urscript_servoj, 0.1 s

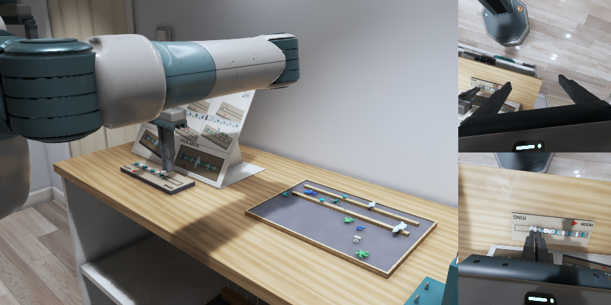R joints 89 27 -98 101 -92 82 -78, 591 -93 49, 0 0 -100, 45 89 0, 5. L joints 115 54 -90 115 -68 101 -116, 503 287 302, 0 0 -100, 0 100 0, 128. Torso joints 701. Base. Camera -302 -592 456, 88 32 -34, 34 -94 -1
servoj([1.5604, 0.4738, -1.7063, 1.7702, -1.6107, 1.4365, -1.3694]) # right
rq_move(245) # right
servoj([2.0079, 0.9349, -1.5759, 2.0059, -1.1869, 1.7712, -2.0325]) # left
rq_move(0) # left
set_torso([0.701])
set_base([0.000, 0.000, 0.0000])

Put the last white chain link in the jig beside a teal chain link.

servoj([1.5525, 0.4683, -1.7079, 1.7466, -1.6208, 1.4274, -1.3861]) # right
rq_move(255) # right
servoj([2.0079, 0.9358, -1.5756, 2.0065, -1.1865, 1.7708, -2.0327]) # left
set_base([0.000, 0.000, 0.0001])
